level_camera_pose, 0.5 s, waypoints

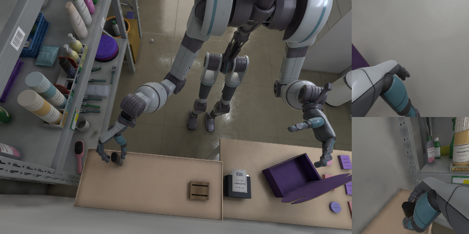R -222 932 167, 11 71 -70, -99 0 -16, 47, tips 21 24 153, 29 92 155, 6 92 154. L 493 665 166, -81 -15 -57, -58 -4 82, 119, tips 21 13 152, 30 -130 154, 6 -130 154. Base. Camera 1045, 5 93 36, 100 -6 0
R444733292511571430401500484047t500500500i500500500m500500500 L623666291419485443442496582119t500500500i500500500m500500500 B500500500

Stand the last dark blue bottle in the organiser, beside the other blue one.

R444733292511570430401499484035t500507500i500492500m500494500 L623666292
